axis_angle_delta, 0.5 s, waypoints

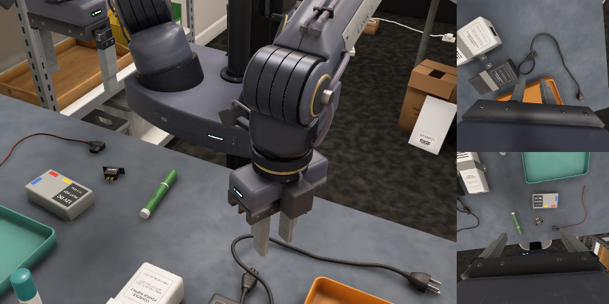R 446 -11 247, 0 0 -100, 0 -100 0, 110. L 492 342 129, 0 1 -100, -89 45 1, 30. Camera 882 498 584, -69 -40 -61, -50 86 1

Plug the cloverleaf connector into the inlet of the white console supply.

right position: 0.0 0.0 0.0; rotation: 0.67 -0.74 0.02 0.1
left position: 1.2 -2.8 -4.9; rotation: -0.01 0.00 -1.00 40.1; gripper: 2.5
